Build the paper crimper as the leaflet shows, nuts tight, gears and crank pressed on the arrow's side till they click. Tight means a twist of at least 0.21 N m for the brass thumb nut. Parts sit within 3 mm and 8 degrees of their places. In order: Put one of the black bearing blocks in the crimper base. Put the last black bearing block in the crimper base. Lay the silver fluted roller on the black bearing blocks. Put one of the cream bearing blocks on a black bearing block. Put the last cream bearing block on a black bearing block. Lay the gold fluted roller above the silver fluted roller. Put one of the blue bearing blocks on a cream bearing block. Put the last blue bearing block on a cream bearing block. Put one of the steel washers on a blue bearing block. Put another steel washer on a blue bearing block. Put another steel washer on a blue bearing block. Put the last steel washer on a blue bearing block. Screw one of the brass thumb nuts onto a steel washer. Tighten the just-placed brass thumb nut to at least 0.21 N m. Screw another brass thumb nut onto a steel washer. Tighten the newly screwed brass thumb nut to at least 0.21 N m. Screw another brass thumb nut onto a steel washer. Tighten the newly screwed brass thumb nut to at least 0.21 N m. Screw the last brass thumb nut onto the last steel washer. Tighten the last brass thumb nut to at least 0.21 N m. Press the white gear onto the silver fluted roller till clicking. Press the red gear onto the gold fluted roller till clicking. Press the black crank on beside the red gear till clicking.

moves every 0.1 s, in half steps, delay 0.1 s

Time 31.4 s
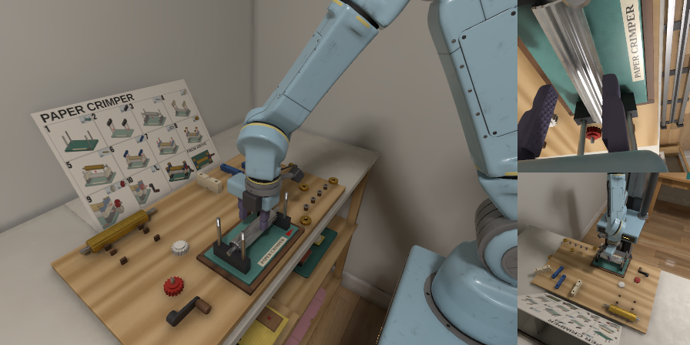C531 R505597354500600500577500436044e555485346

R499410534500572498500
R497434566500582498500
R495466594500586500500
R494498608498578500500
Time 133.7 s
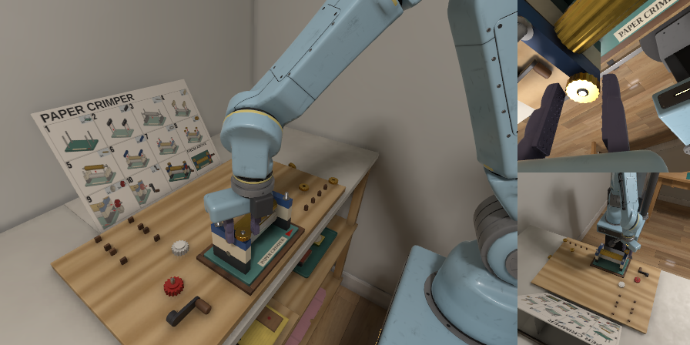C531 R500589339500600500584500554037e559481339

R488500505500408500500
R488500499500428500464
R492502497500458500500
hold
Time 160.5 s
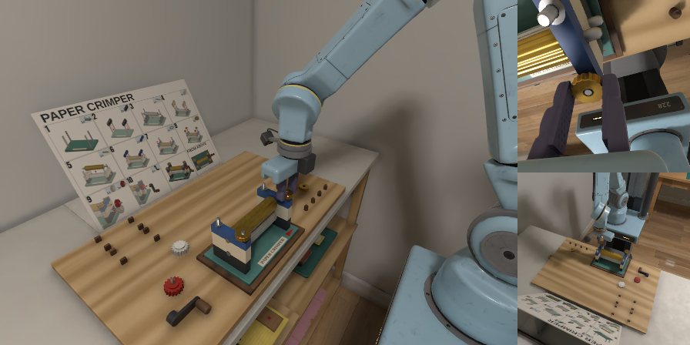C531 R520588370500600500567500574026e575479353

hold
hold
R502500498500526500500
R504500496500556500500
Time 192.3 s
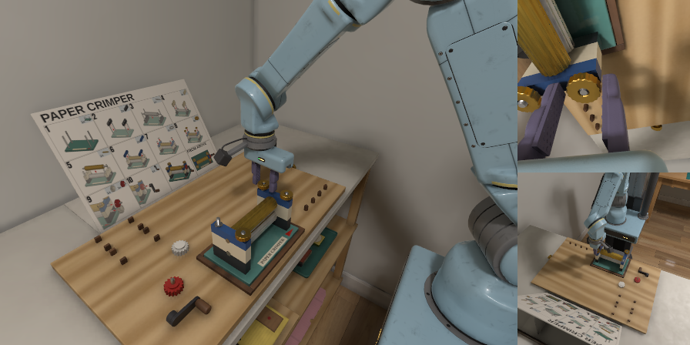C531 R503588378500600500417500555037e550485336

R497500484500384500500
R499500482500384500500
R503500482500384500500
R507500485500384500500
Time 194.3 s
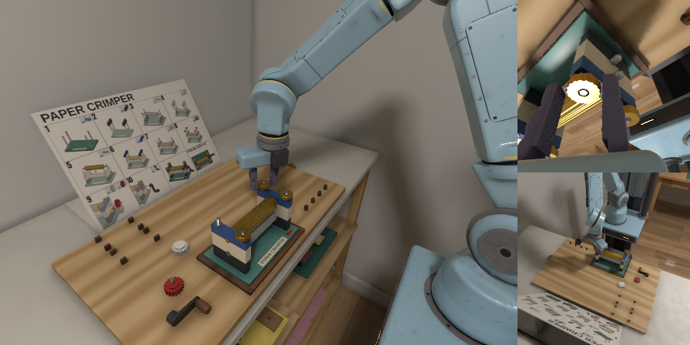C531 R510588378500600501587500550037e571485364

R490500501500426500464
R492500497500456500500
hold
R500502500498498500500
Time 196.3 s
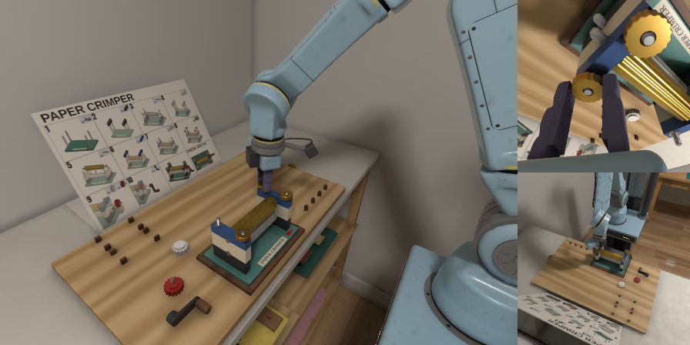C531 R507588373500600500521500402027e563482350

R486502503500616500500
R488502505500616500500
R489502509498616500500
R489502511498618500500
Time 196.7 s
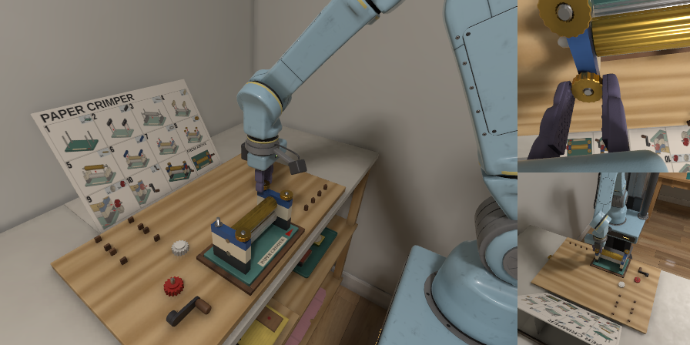C531 R504588373500600500439500421027e558483345

R493502514500616500500
R495502514500616500500
R499502514500618500500
R501502514500616500500
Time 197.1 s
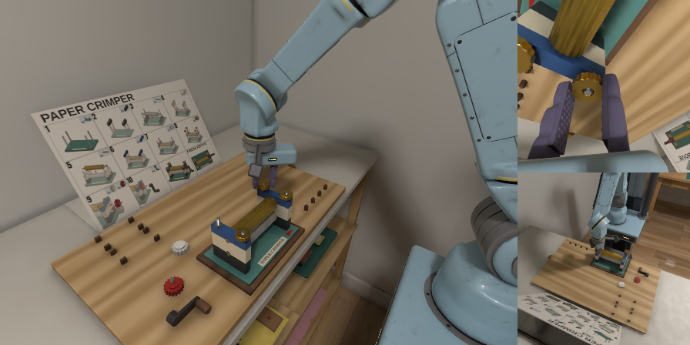C531 R503588376500600500400500496027e554484341

R505502514500616500500
R507502513500616500500
R509502511500616500500
R511502509500616500500e488504479
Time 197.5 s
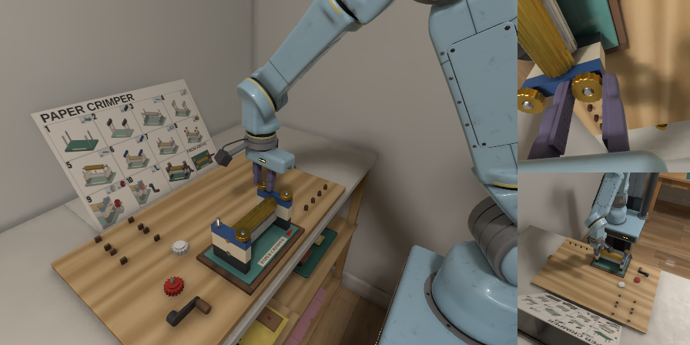C531 R504588378500600500433500574027e550485336

R514502505500616500500
R514502503500616500500
R514502499500618500500
R514502497500616500500
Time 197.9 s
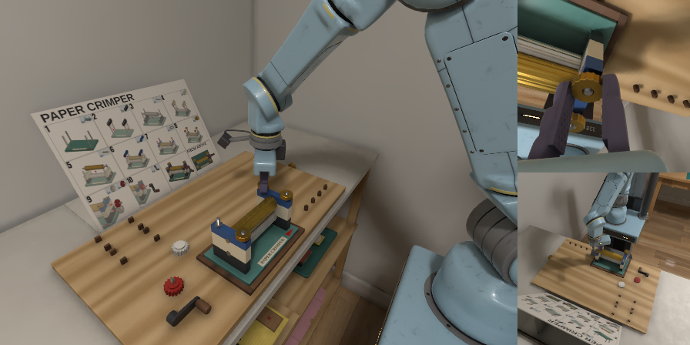C531 R507588379500600500514500599027e547486330

R512502495500604500500
R508502495500582500500
R504502496500556500510
R502500498500526500500
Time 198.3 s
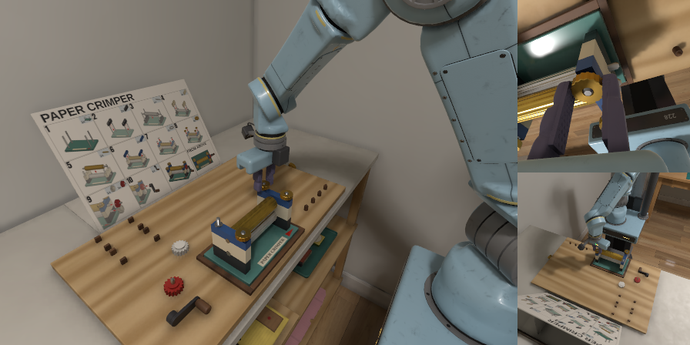C531 R509589378500600500575500567027e543489322

hold
hold
R500502502500484500500
R499502508500460500500
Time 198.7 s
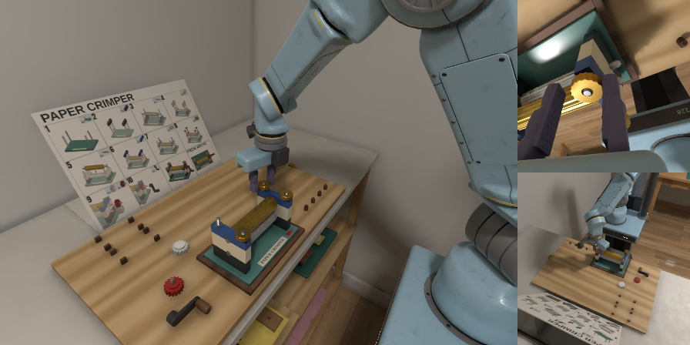C531 R509589378500600500578500563037e542489321

R497500512500430500500
R491500509500402500500
R486500505500388500500
R482498503500384500500
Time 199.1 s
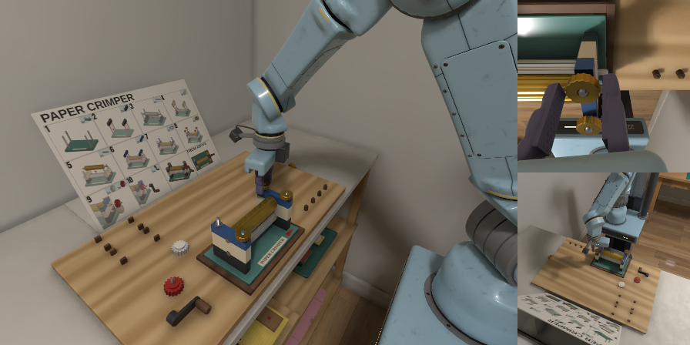C531 R508589380500600500531500595037e544487327

R482500501500382500500
R484500497500382500500
R485500493500384500500
R487500489500382500500
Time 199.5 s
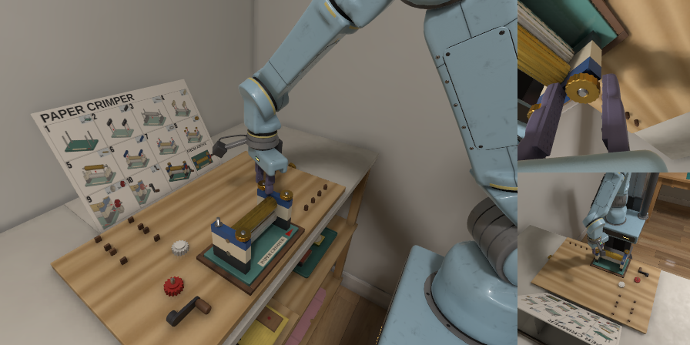C531 R504589380500600500446500584037e548486334

R489500485500384500500
R493500483500386500500
R497500484500386500500
R501500484500384500500
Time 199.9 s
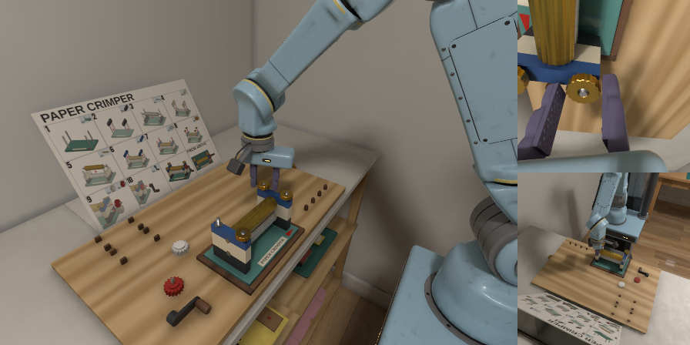C531 R502589376500600500401500513037e552485339

R505500482502384500500
R507500485502384500500
R509500487500386500500
R513500489500386500500
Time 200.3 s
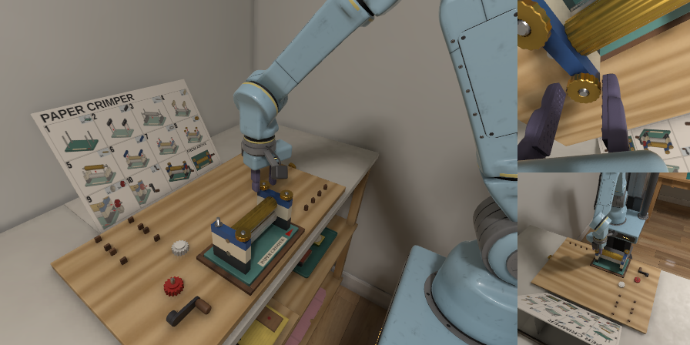C531 R503589373500600500426500432037e556483344

R517500491500384500500
R516500495500384500500
R516500501500384500500
R516498503500388500500
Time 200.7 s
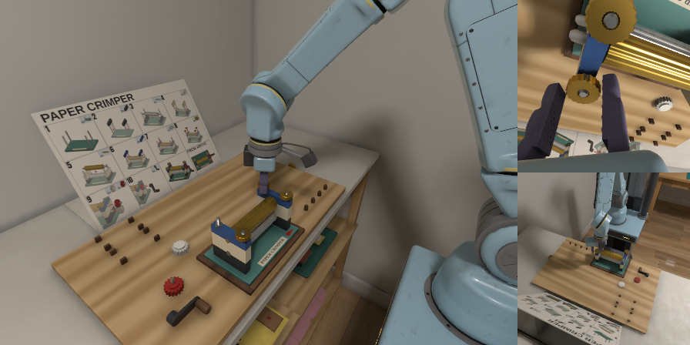C531 R506589372500600500505500400037e561482348

R516500505500388500500
R513500509500390500500
R511500513500390500500
R509500515500390500500
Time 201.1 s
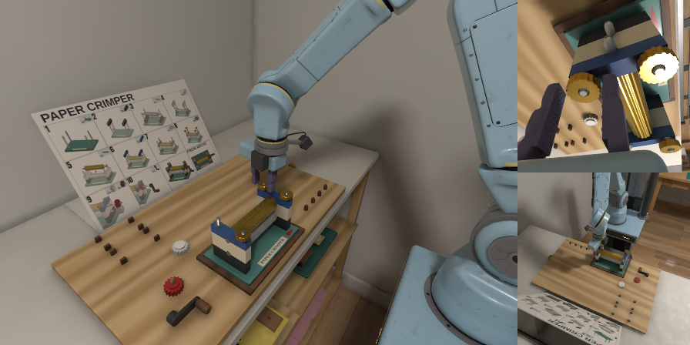C531 R509589373500600500577500437037e566482354

R507502517500390500500
R503500516500388502500
R499500516500388502500
R495500516500390500500
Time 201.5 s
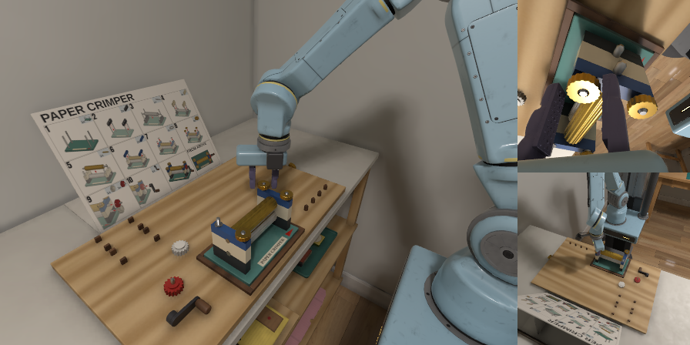C531 R511589376500600500599500514037e570484361

R491502515500392500494
R489500507500408500500
R490500501500430500465
R492500499500462500500
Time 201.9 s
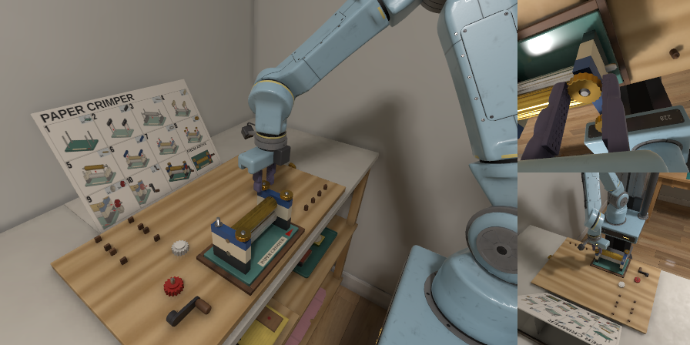C531 R509589379500600500564500577029e572487369

hold
hold
hold
hold
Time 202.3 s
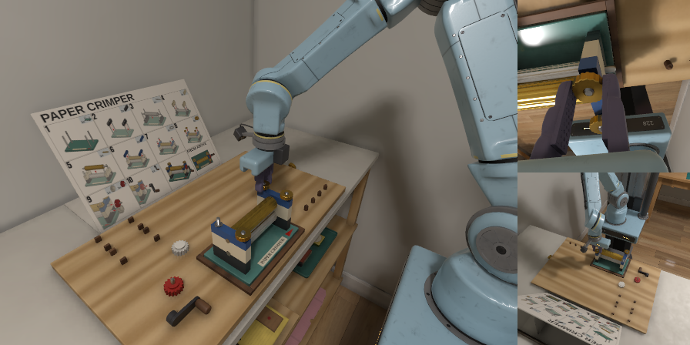C531 R508589379500600500555500583025e572488370

R504500498500526500500
R506500496500556500500
R507500492500584500500
R507500490500602500500
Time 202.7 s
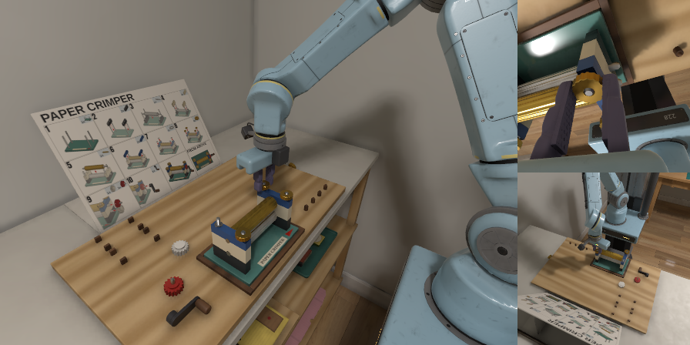C531 R509589378500600500576500565025e571487368

R505500488500610500500
R503500488500612500500
R499500488498612500500
R497500488498610500500
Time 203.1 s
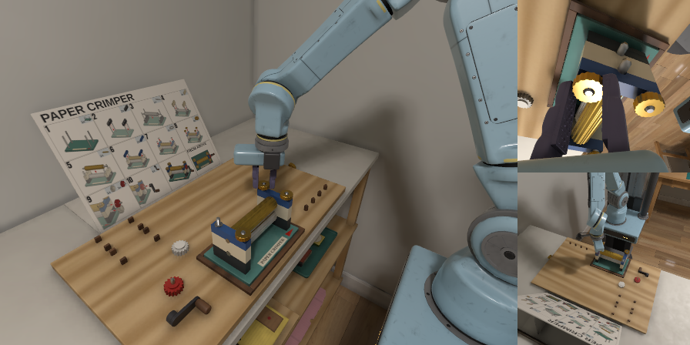C531 R509589376500600500599500489025e569484361

R495500490500610500500
R493500489500610500500
R491500491500610500500
R488500493500610500500
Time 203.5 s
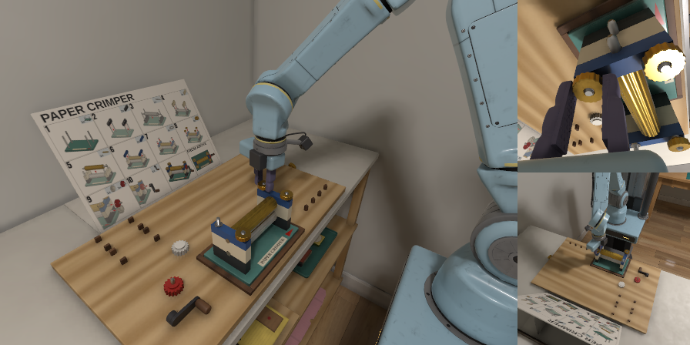C531 R508589373500600500559500419025e565483354

R488500497498612500500
R486500499498614500500
R486500503498616500500
R488500505498616500500
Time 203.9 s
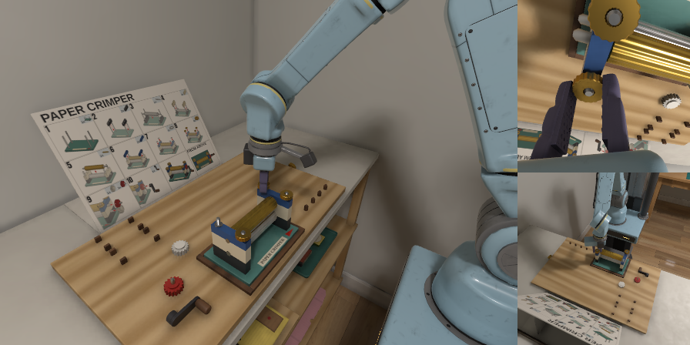C531 R506589373500600500478500402025e561482348

R489500507500616500500
R491500509500616500500
R493500512498616500500
R495500514498618500500
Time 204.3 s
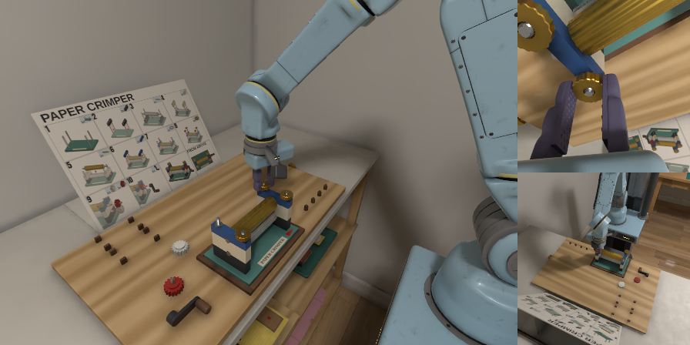C531 R504589374500600500411500454025e556483343

R499500514500616500500
R501500514500614500500
R505502512500616500500
R507500513500618500500
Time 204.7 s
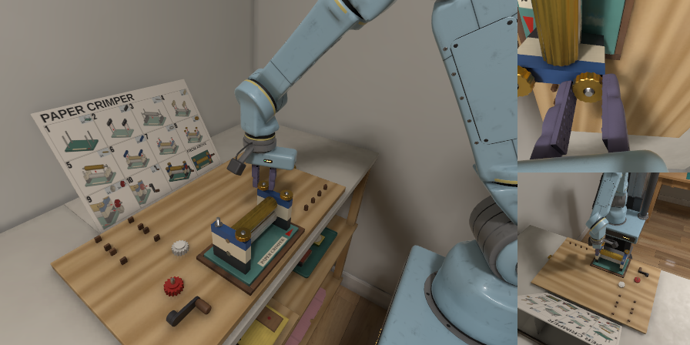C531 R503589377500600500408500538025e552485339

R509500511500616500500
R511500509500614500500
R512502505500616500500
R514502503500618500500
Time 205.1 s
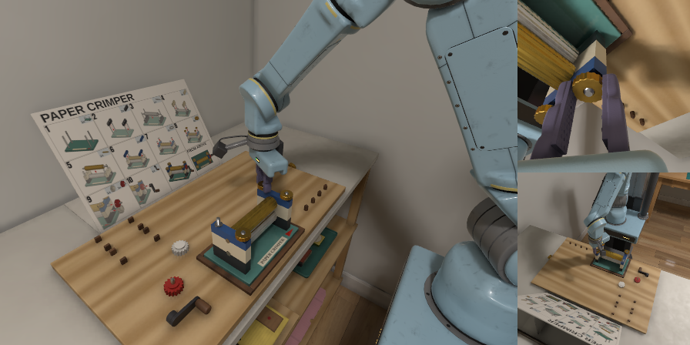C531 R505589379500600500470500595025e548486333

R512502501500608500500
R510502499500594500500e488506475
R508500497500576500500
R506500496500556500500
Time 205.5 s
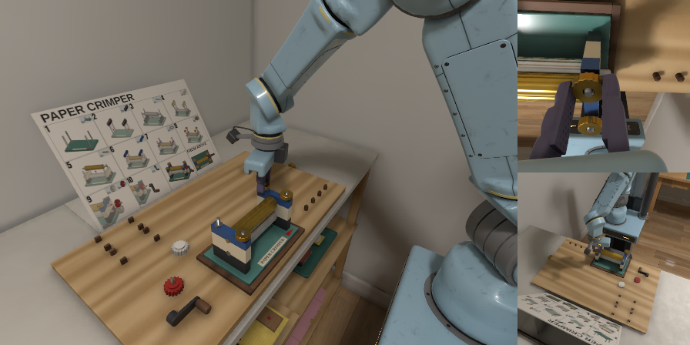C531 R508589379500600500542500591026e545487327

R504500498500536500500
hold
hold
R500500500500502500512
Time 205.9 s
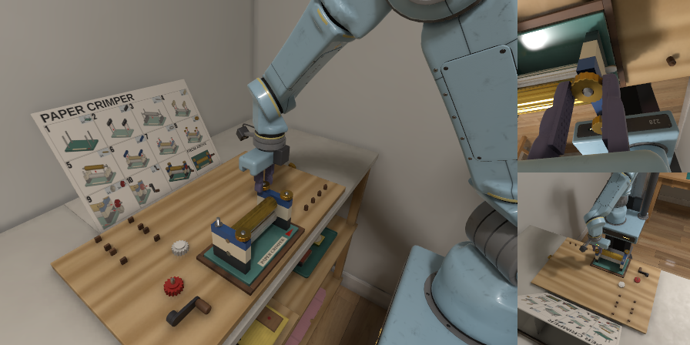C531 R508589379500600500560500580027e543488324

hold
hold
hold
hold
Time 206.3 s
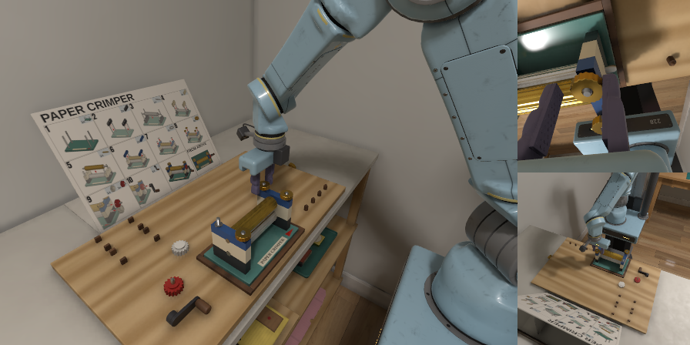C531 R508589379500600500561500579039e543488324

hold
R500502498500500500461
hold
R498500498
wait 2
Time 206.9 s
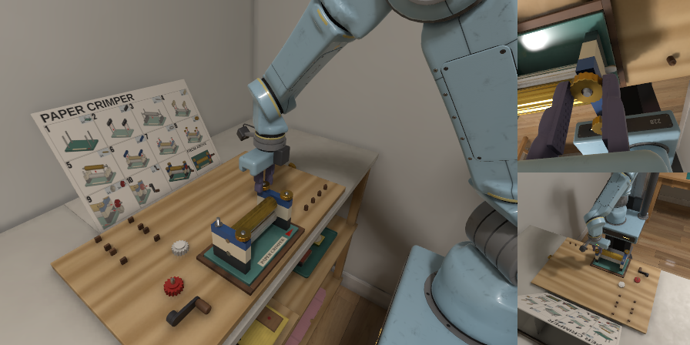C531 R508589379500600500561500579027e543488324

hold
R500500500500508500500
R502500498500524500500
R502500498500534500500
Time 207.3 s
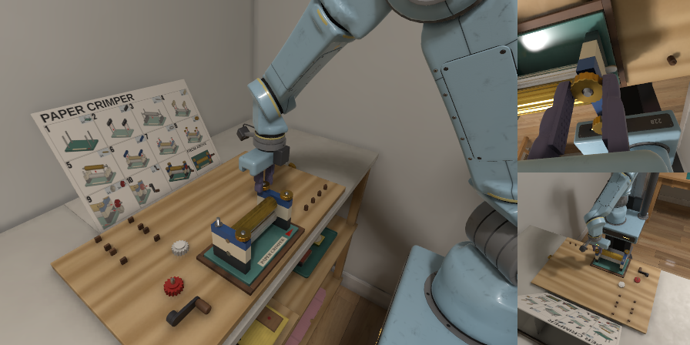C531 R508589378500600500562500578027e543488324

R502500496500532500500
R502500498500524500500
hold
R500500500
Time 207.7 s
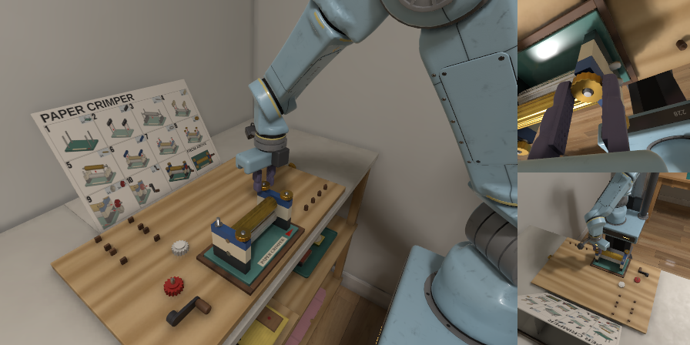C531 R509589378500600500578500563026e542489321

hold
hold
R500500500500512500500
R502500498500522500500
R502500498500524500500e487508483
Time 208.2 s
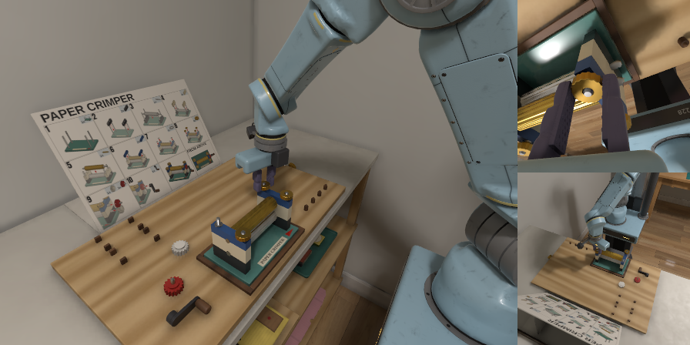C531 R509589378500600500580500560026e541489321

R502500498500520500500e482514479
hold
hold
R502500502500502500500
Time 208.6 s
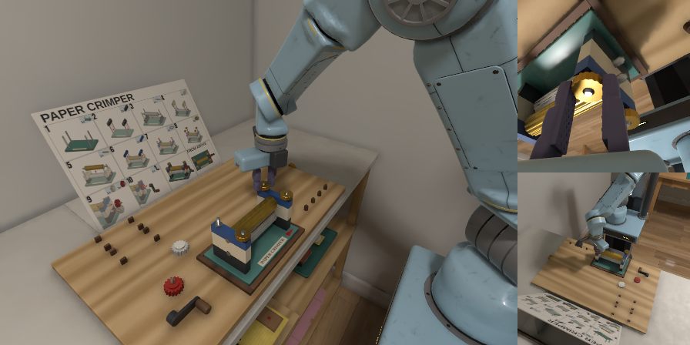C531 R509589377499600500588501548025e539491317

hold
R502500502500504500500
R502500500500514500500e487512483
R502500498500524500500e476522470
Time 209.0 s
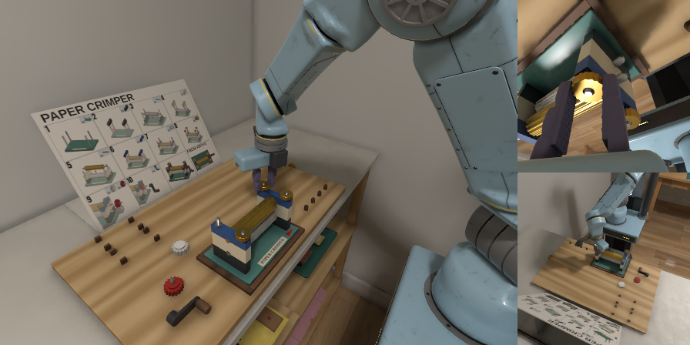C531 R509589377499600499589501546025e539491317

R502500498500526498500e472526468
R500500500500524498500e472526470
R500500500502518500500
hold
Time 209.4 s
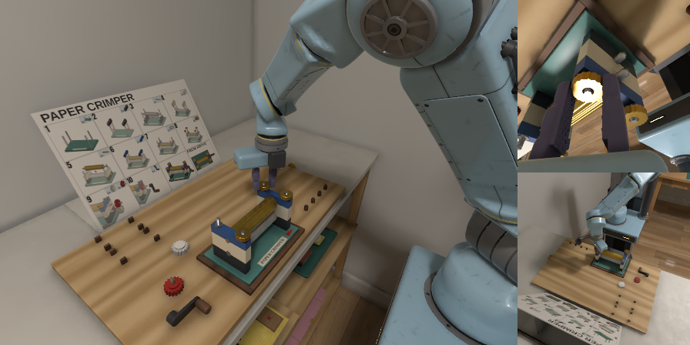C531 R509589377500600499595500532026e534496311

R500500500500504500500
hold
hold
R500500500500502500513
hold
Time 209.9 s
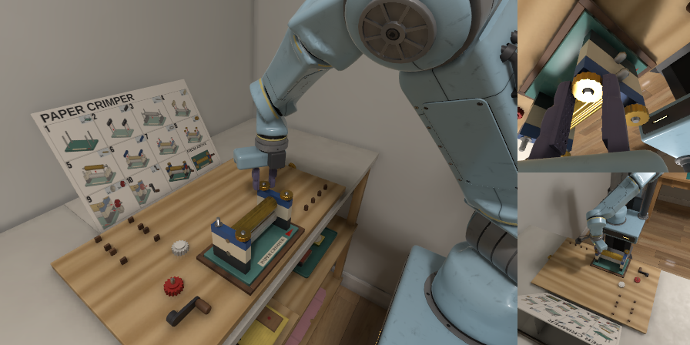C531 R509589377500600500595500531026e533497310

hold
hold
hold
hold
R500488500500498500500e499502492
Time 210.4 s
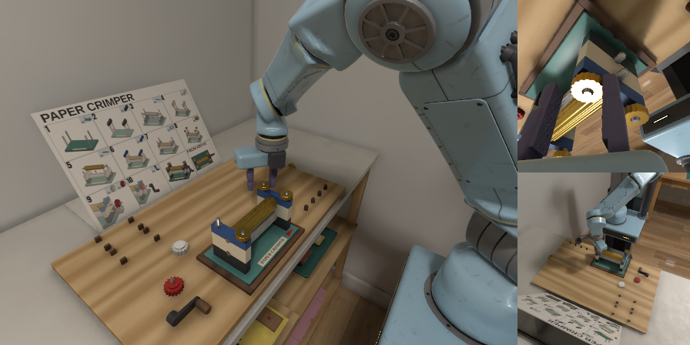C531 R509589377500600500595500530039e533497310

R502472502500488500500e503498488
R504464504500458502503e526476506
R507466511500428506500e548456534
R511474519499410508500
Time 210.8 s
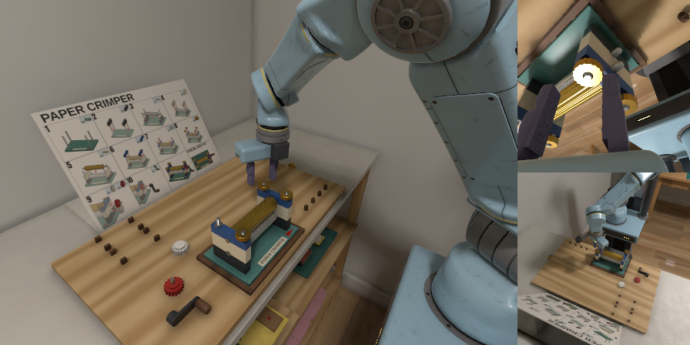C531 R510583377498600500587501550042e536495310

R512484525500404506500
R514494531502402506500
R517502537503402508500
R519510540505406508500
